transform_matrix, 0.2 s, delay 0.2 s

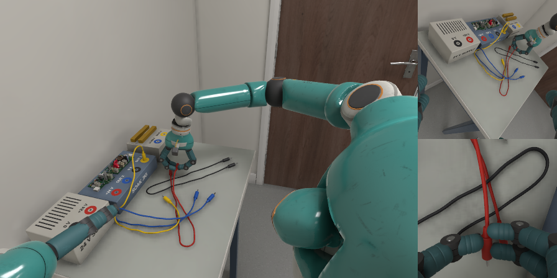R 531 -318 35, 17 6 -98, 95 25 18, 4, tips 0 -12 130, 12 8 130, -12 10 131. L 460 172 279, 32 -74 -59, -65 -63 43, 126, tips 0 75 145, 12 -74 147, -12 -74 147. Base. Camera 202 327 574, 27 -82 -51, -96 -29 -3
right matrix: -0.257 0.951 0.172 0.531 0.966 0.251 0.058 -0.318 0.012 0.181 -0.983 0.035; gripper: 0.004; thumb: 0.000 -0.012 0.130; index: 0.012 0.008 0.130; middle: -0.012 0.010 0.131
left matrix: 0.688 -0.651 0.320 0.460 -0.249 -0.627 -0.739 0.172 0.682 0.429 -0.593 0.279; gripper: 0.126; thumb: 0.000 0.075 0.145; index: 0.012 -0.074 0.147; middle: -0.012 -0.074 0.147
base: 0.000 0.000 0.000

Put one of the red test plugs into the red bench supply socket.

right matrix: 0.060 0.855 0.515 0.554 0.971 -0.171 0.170 -0.251 0.233 0.489 -0.840 0.065; gripper: 0.000; thumb: 0.000 -0.004 0.124; index: 0.012 0.001 0.126; middle: -0.012 0.002 0.127
left matrix: 0.689 -0.651 0.320 0.460 -0.249 -0.627 -0.738 0.172 0.681 0.429 -0.593 0.279
